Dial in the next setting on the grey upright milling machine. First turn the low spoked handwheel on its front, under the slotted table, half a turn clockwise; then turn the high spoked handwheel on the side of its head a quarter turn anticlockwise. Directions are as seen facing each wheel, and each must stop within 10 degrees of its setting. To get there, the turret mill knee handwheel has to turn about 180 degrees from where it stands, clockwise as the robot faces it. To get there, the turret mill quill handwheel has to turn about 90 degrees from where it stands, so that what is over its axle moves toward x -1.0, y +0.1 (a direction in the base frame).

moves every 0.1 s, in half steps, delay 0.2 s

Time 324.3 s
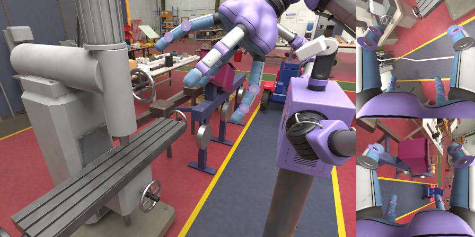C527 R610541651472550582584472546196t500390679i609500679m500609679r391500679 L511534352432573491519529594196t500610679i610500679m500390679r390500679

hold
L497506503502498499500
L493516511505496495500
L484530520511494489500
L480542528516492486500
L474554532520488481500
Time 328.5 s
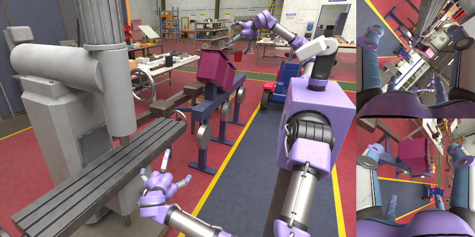C527 R610541650472550582584472546196t500390679i609500679m500609679r391500679 L482671433508529595401494510196t500610679i610500679m500390679r390500679

L492576535521480477500
L492574535519480476500
L494574536519480476500
L494572536521480477500
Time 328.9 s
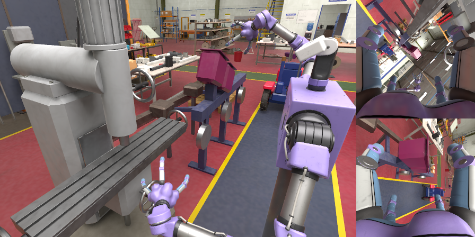C527 R610541651472550582584472546196t500390679i609500679m500609679r391500679 L480686441498513599401511496196t500610679i610500679m500390679r390500679

L494572536521480477500
L494572536521482477500
L492570535521482477500
L492568537521480477500
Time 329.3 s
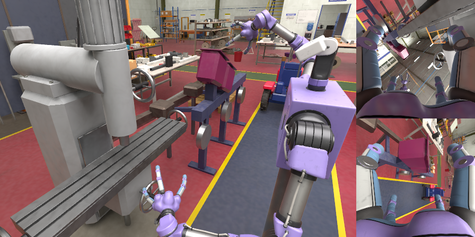C527 R610541651472550582584472546196t500390679i609500679m500609679r391500679 L479701449485500599406530486196t500610679i610500679m500390679r390500679

L492566537521480475500
L494566538521480475500
L494566538519480476500
L496564538519480476500
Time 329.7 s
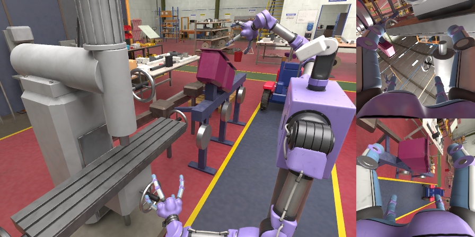C527 R610541650472550582584472546196t500390679i609500679m500609679r391500679 L477713455473489596413546481196t500610679i610500679m500390679r390500679

L496564538519480476500
L498564539520480474500
L501564542518480474500
L503562540515480475500
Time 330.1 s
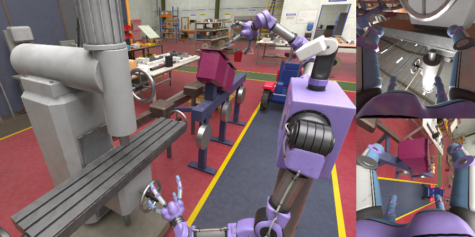C527 R610541650472550582584472546196t500390679i609500679m500609679r391500679 L475726463457481588426564478196t500610679i610500679m500390679r390500679

L506554537514482479500
L507542529509486484500
L506532522506490487500
L505520514505494491500
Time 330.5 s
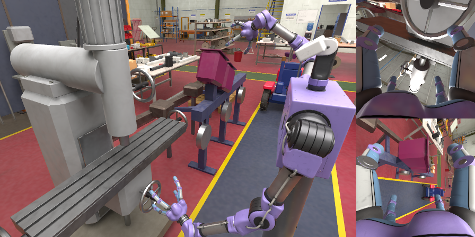C527 R610541651472550582584472546196t500390679i609500679m500609679r391500679 L475739471442479579441578478196t500610679i610500679m500390679r390500679

hold
hold
hold
L494494500506500493500
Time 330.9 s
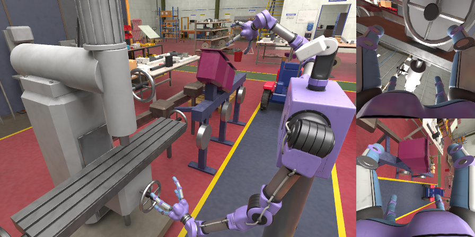C527 R610541651472550582584472546196t500390679i609500679m500609679r391500679 L476743474437480575448582478196t500610679i610500679m500390679r390500679

L485486500514498487500
L480480499520496481500
L476478497525496478500
L474476497527496476500
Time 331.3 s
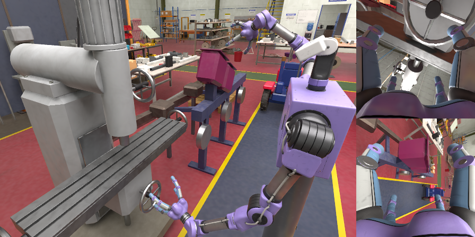C527 R610541651472550582584472546196t500390679i609500679m500609679r391500679 L474742474435479573453587483196t500610679i610500679m500390679r390500679

L471476498527496476500
L472480496527496476500
L472482496528496474500
L469486498528496474500
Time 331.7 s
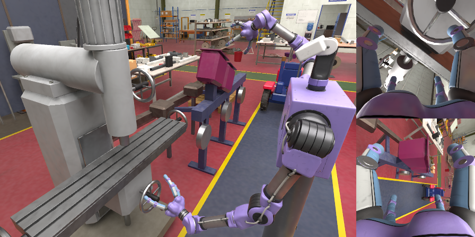C527 R610541651472550582584472546196t500390679i609500679m500609679r391500679 L469737473430478567470595500196t500610679i610500679m500390679r390500679

L469488498527496476500
L469488498527496476500
L469490498527496476500
L467490499528496474500
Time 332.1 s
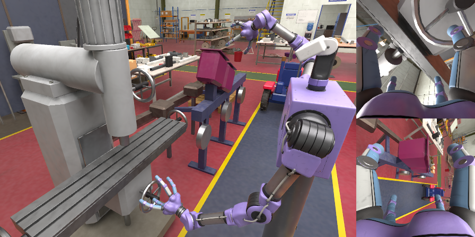C527 R610541651472550582584472546196t500390679i609500679m500609679r391500679 L463734473425478562485597517196t500610679i610500679m500390679r390500679

L465494501528496474500
L464494504525496478500
L458494511519496483500
L453492518511498489500
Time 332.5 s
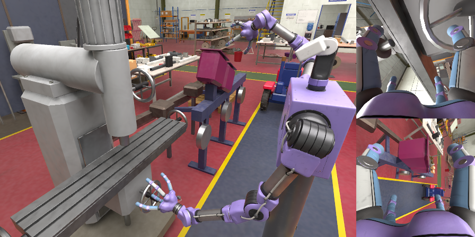C527 R610541651472550582584472546196t500390679i609500679m500609679r391500679 L456732472419480556502593536196t500610679i610500679m500390679r390500679

L456492523
L464492525
L473492524
L489492524498500499500
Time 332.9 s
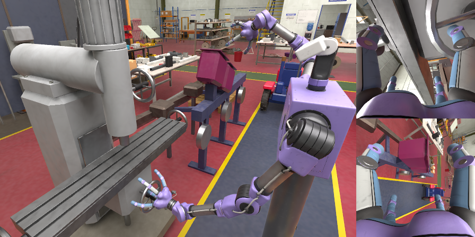C527 R610541650472550582584472546196t500390679i609500679m500609679r391500679 L447731475417482553509589545196t500610679i610500679m500390679r390500679

L503492528496500501500
L512490530493502504500
L517484538492504506500
L521482545494506507500t500503499
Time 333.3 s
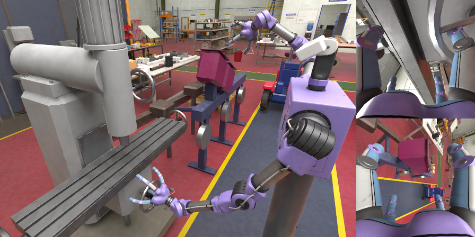C527 R610541650472550582584472546196t500390679i609500679m500609679r391500679 L444729480417483553508590542196t500608680i610500679m500390679r390500679

R502500501 L525480553496508505500
L529484560497508503500
L532496565493508502500t500503499
L535506568492508500500
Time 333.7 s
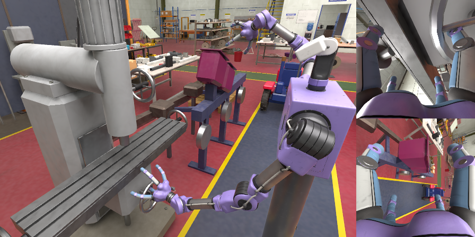C527 R610541650472550582584472546196t500390679i609500679m500609679r391500679 L446727486420484558503595532196t500608679i610500679m500390679r390500679

R499502502 L535516568492508500500
L534526565490508499500t500505498
L531532562487508501500t500506497
R499500502 L527538553487506501500t500507497
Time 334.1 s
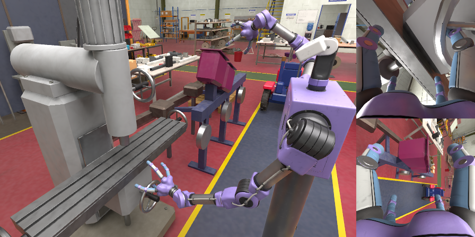C527 R610541650472550582584472546196t500390679i609500679m500609679r391500679 L453728499424489564498599516196t500606680i610500679m500390679r390500679

L523540544490504499500t500509496
L520538534494502498500t500510496
L518532526496502499500t500511496
L516526519499502498500t500512495
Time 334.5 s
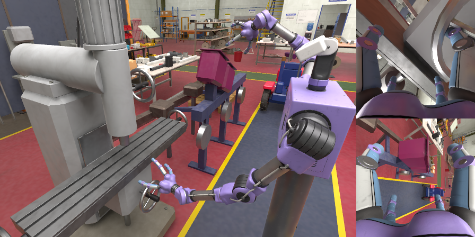C527 R610541650472550582584472546196t500390679i609500679m500609679r391500679 L456733507426495568496600502195t500605680i610500679m500390679r390500679

L512520510t500513495
L511508491511500497500
L508496471519498497500t500514494
L509484451524496496500
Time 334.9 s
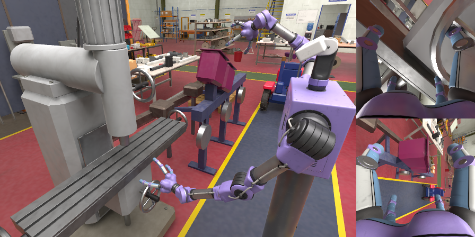C527 R610541650472550582584472546196t500390679i609500679m500609679r391500679 L457737511427499568494600496196t500606680i610500679m500390679r390500679

R500500500 L511478439526494497500
L511476428526494497500t500504498
R502500501 L509478424526492495500t500496502
L504484418526488495500t500492504
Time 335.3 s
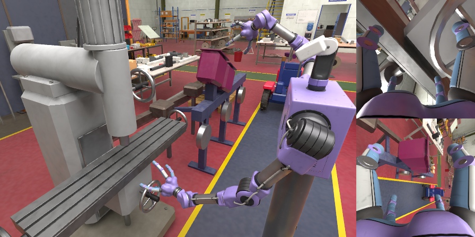C527 R610541651471550582584472546196t500390679i609500679m500609679r391500679 L459733501425490565497599512196t500619675i610500679m500390679r390500679

L495490420526486495500t500492504
L481500424525484490500t500495502
R498500499 L470508427524484488500
L469516438520484487500
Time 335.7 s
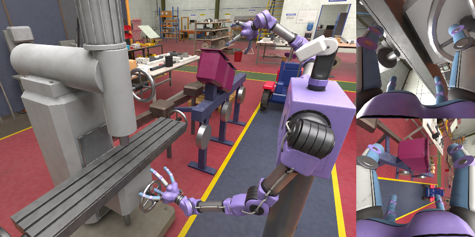C527 R610541651471550582584473546196t500390679i609500679m500609679r391500679 L458729484419482556500595530196t500612678i610500679m500390679r390500679

L473520449516488486500
L479520463511490489500
L484516475507494491500
L492510490504496495500
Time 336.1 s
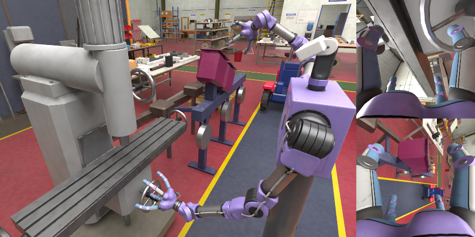C527 R610541651472550582584473546196t500390679i609500679m500609679r391500679 L452733471413484546506590543196t500610679i610500679m500390679r390500679

L497504497
hold
hold
hold
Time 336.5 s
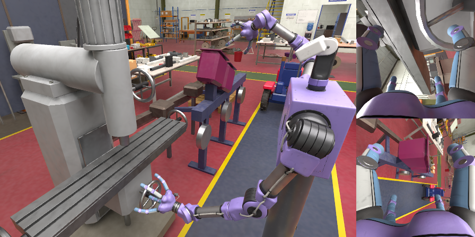C527 R610541651472550582584472546196t500390679i609500679m500609679r391500679 L450735469411485544507589545196t500610679i610500679m500390679r390500679

L494494513497504503500
L486486527493506509500
L474482532493504509500
L469484529496504505500
L470486525
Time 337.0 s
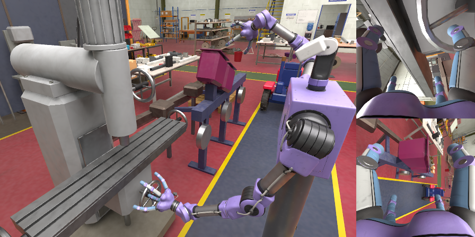C527 R610541651472550582584472546196t500390679i609500679m500609679r391500679 L448733472413483546505590542196t500610679i610500679m500390679r390500679

L479488523498500501500
L495488526495502503500
L507486527495504505500
L513484528492506506500
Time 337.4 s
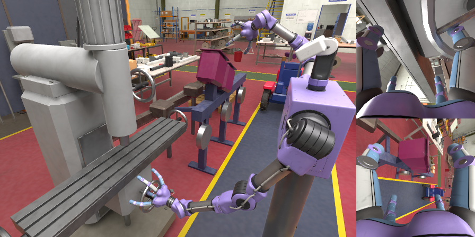C527 R610541651472550582584472546196t500390679i609500679m500609679r391500679 L443730478414482548503591541196t500610679i610500679m500390679r390500679

L517480536492506506500
L523476546492508506500t500499501
R502500501 L527476553493510504500t500497501
L531480562493512502500
